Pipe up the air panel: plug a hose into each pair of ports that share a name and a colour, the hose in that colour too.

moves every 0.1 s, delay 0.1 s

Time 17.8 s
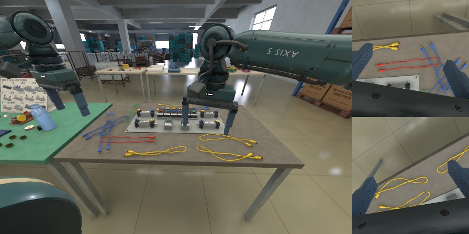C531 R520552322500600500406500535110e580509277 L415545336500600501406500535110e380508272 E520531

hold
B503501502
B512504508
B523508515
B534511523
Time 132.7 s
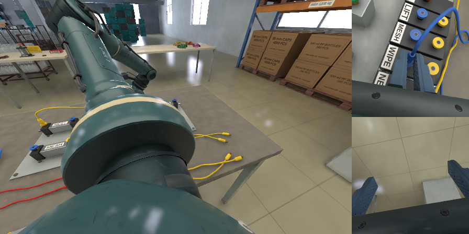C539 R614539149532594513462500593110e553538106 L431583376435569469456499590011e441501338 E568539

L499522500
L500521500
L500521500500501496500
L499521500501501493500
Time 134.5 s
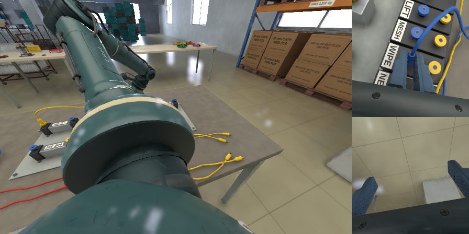C539 R614539149532594513462500593110e554538106 L431584376437571469457500590018e441501337 E568539

hold
hold
L502497501
L505491502
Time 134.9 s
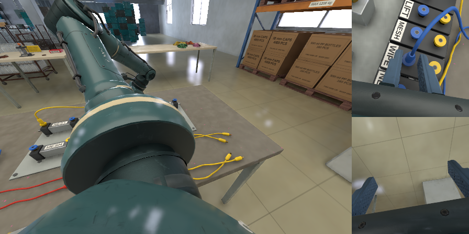C539 R614539149532594513462500593110e554538106 L432584376437571469457500590024e441501337 E568539

L508483504
L509477505501500499497
L507475506503501495500
L506474508505502489500
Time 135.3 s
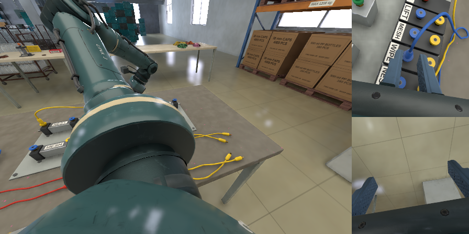C539 R614539149532594513462500593110e553538106 L435575378439574471457500590021e440497334 E568539

L507475512506503486500
L509478518507503484500
L512485523507503484500
L514490527507503484500
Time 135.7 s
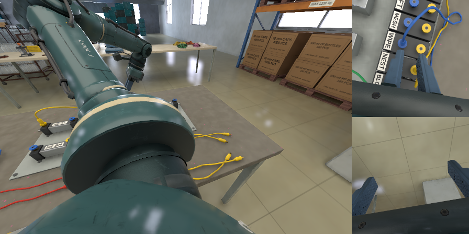C539 R614539149532594513462500593110e554538106 L439565385456588482461500592021e435496329 E568539

L516496530507504484500
L516499530506504484500
L516500531506503484500
L517502531506503483500
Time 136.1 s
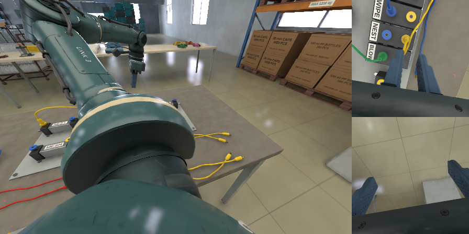C539 R614539149532594513462500593110e554538106 L446563398479597492466500594021e433503332 E568539

L516507530506503484500
L515512528506503484500
L513522525506503483500
L511531520506503484500
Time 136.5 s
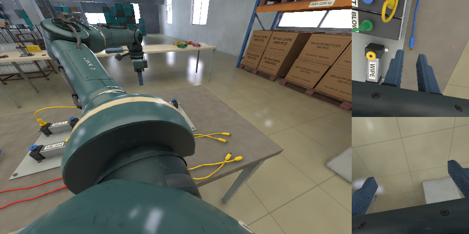C539 R614539149532594513462500593110e553538106 L452569410504600501471501596021e432513337 E568539

L508537515505503485500
L506539510504503487500
L503535505503502490500
L501527502502501493500e497510501
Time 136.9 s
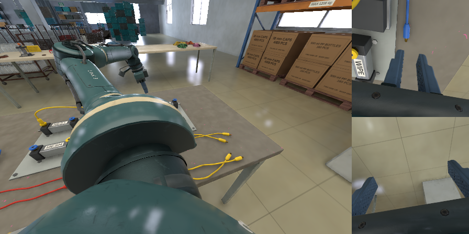C539 R614539149532594513462500593110e554538106 L455585415524597506475500597021e429523338 E568539

L500515500
L500505500
hold
hold
L500502498501504496506
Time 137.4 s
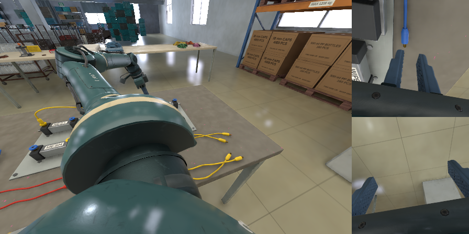C539 R614539149532594513462500593110e553538106 L455589415527596507475500597021e429524339 E568539

L500504496501507491500
L499506495501509488500
L500507494501510487500
L501508494501511485500
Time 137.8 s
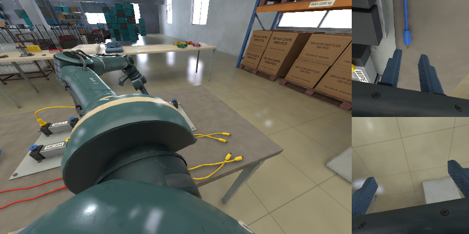C539 R614539149532594513462500593110e554538106 L455591414540592505486501599027e426529337 E568539

L501509494501511485500
L501509495502511487500
L500509496501509489500
L500512498500505493500
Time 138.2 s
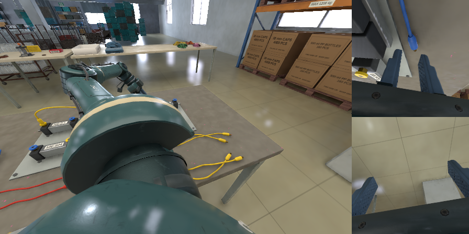C539 R614539149532594513462500593110e553538106 L456595411558581499502500600027e427537339 E568539

L500514499
L500509501
L499504504
L500501506
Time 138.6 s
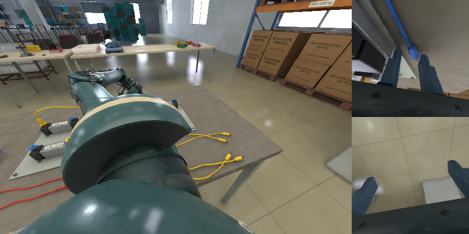C539 R614539149532594513462500593110e553538106 L456599411562579497505500600027e428540340 E568539

L501501507
L500502504
L500504500e500506500
L500504498e497507497
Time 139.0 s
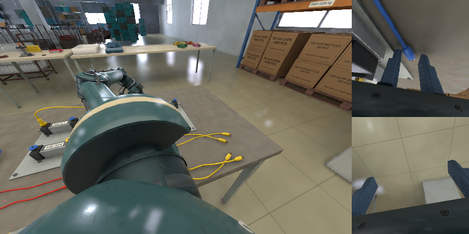C539 R614539149532594513462500593110e553538106 L456600413562579497505500600027e430542342 E568539

L500504499
hold
hold
L500501500500500500473
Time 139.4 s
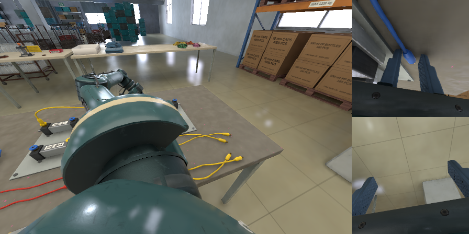C539 R614539149532594513462500593110e553538106 L456601413562579497505500600027e430543342 E568539

hold
hold
hold
hold
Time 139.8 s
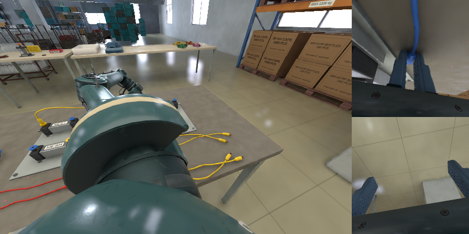C539 R614539149532594513462500593110e553538106 L456601413562579497505500600011e430543342 E568539

hold
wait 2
L500487500
L501472500
L503460500
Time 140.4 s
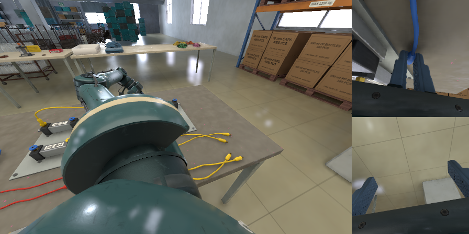C539 R614539149532594513462500593110e553538106 L456595413561579497505500600011e429541341 E568539

L505453499500501501500
L508451499501502507500
L511453499501502512500
L515457499501502516500e507470503
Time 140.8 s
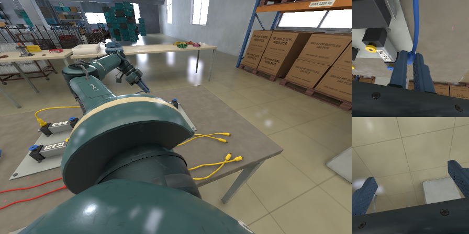C539 R614539149532594513462500593110e553538106 L459575413553585496507500600011e428531340 E568539

L517464499501503517500
L520472499502503517500
L522478499502503518500
L524485499502503518500
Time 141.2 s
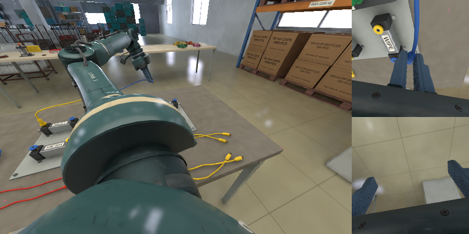C539 R614539149532594513462500593110e554538106 L467561412528596497511500599011e434521342 E568539

L525492498502503517500
L526497498502503517500
L527499498503504518500
L528501498503504518500
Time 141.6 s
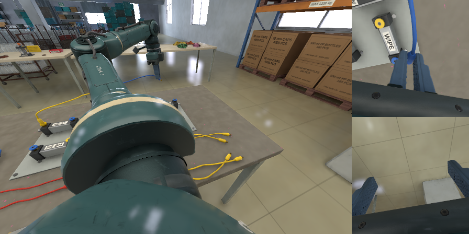C539 R614539149532594513462500593110e553538106 L478559411501600500516500599011e442518347 E568539

L528500499503503518500e526498514
L527500499503503518500
L526501498503503517500
L523503498504503516500e527499511
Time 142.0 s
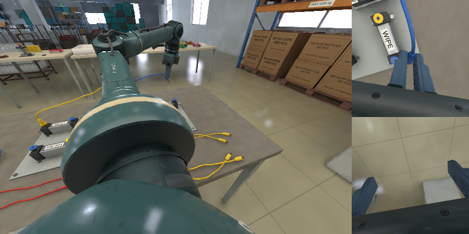C539 R614539149532594513462500593110e553538106 L490559410474596505521500598011e454518353 E568539

L520504499504503515500e528487506
L520506499504503516500e534474501
L521508499504503517500e542471499
L519512499504503517500
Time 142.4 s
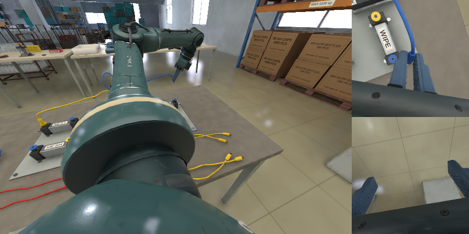C539 R614539149532594513462500593110e553538106 L499562410451586513525500597011e469509354 E568539

L516514499504503517500
L512517500504503516500
L509518500505503515500
L505517500504503513500
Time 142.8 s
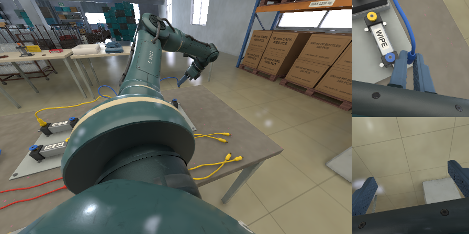C539 R614539149532594513462500593110e553538106 L505569409432571521529500596011e485507355 E568539

L502515499503502511500
L501509500502501507500
L500503500
hold
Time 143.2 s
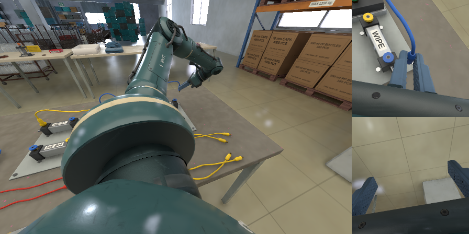C539 R614539149532594513462500593110e553538106 L505573409425562524531500595011e491509355 E568539

hold
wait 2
L500500500
L498501497
L492503490
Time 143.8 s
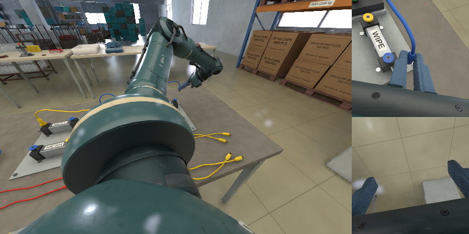C539 R614539149532594513462500593110e553538106 L505573409426562524531500595011e490509355 E568539

L487506485
L486511483
L489514486
L494513492
